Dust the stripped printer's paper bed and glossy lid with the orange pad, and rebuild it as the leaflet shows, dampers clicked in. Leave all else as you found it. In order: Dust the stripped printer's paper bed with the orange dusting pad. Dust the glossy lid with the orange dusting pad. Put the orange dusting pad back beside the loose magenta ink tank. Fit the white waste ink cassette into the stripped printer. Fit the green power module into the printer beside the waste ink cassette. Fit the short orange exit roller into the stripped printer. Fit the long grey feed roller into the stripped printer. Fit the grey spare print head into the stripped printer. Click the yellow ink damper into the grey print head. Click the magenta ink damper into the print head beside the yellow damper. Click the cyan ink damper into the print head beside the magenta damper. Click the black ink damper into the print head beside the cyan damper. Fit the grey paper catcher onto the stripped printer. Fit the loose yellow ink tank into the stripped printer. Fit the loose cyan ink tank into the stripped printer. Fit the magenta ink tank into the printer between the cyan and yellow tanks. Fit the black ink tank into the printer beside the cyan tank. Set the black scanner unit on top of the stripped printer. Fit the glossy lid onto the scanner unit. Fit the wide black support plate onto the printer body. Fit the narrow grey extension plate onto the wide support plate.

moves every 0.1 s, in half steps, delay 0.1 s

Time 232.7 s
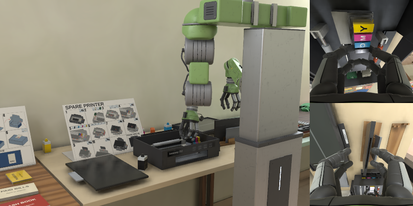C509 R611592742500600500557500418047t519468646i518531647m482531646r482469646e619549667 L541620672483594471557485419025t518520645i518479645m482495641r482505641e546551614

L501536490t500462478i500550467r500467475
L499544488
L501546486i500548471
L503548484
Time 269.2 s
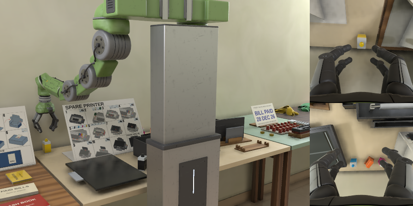C509 R528587733500600500418500443099t519442646i518558646m482557647r482443646e537545659 L355610674494600508420500440048t518532646i518468647m482468646r482532646e413549614

L504512498
hold
hold
hold
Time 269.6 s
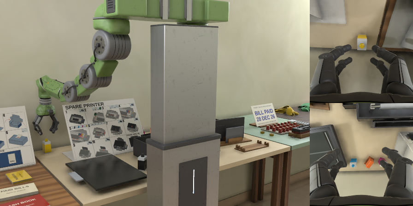C509 R528587733500600500418500443099t519442646i518558646m482557647r482443646e537545659 L355611674494600508420500440048t518532646i518468647m482468646r482532646e413550614

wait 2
L500512498
L500528496
L500546496
L500556496
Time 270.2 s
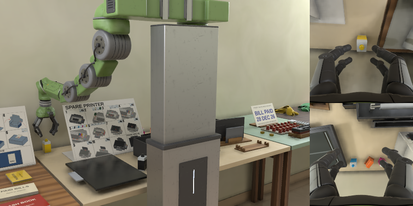C509 R528587733500600500418500443099t519442646i518558646m482557647r482443646e537545659 L355615674494600508420500440048t518532646i518468647m482468646r482532646e413550614

L500550496
L500534496
L502516498
L502508498
